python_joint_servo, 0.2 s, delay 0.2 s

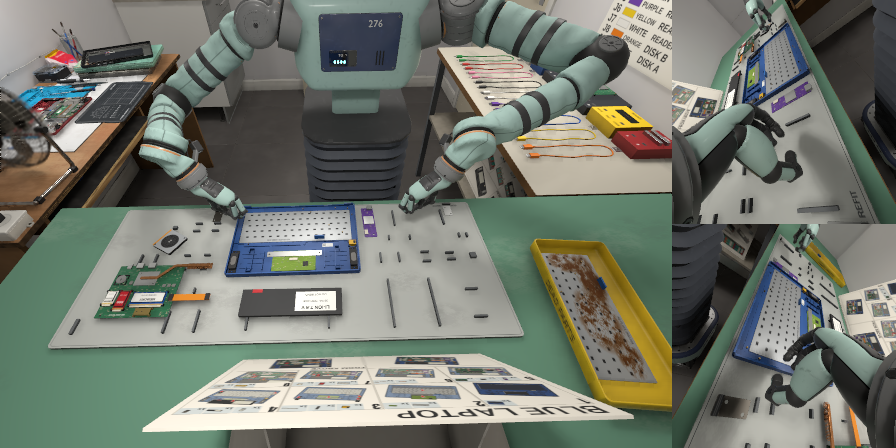R joints 14 57 -7 108 112 -96 -14, 397 -315 43, -10 -7 -99, 37 92 -10, 13, tips 14 21 91, 15 57 91, 6 37 63. L joints 69 67 -83 121 85 -46 17, 387 132 43, -10 7 -99, -38 92 10, 14, tips 14 -21 91, 14 -58 92, 5 -37 62. Torso joints 242. Base. Camera 928 -59 581, -68 -1 -73, 1 100 -1
right.servo_j([0.248, 0.993, -0.119, 1.887, 1.954, -1.679, -0.250])
right.gripper.move(0.013)
right.move_thumb(0.014, 0.021, 0.091)
right.move_index(0.015, 0.057, 0.091)
right.move_middle(0.006, 0.037, 0.063)
left.servo_j([1.207, 1.164, -1.449, 2.115, 1.489, -0.800, 0.305])
left.gripper.move(0.014)
left.move_thumb(0.014, -0.021, 0.091)
left.move_index(0.014, -0.058, 0.092)
left.move_middle(0.005, -0.037, 0.062)
torso.move(0.242)
base.move(0.000, 0.000, 0.000)

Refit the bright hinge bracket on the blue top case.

right.servo_j([0.147, 1.046, -0.044, 1.899, 2.085, -1.804, -0.553])
right.move_middle(0.005, 0.037, 0.062)
left.servo_j([1.153, 1.381, -1.475, 2.180, 1.753, -0.790, -0.317])
left.move_thumb(0.014, -0.020, 0.091)
left.move_index(0.014, -0.058, 0.091)
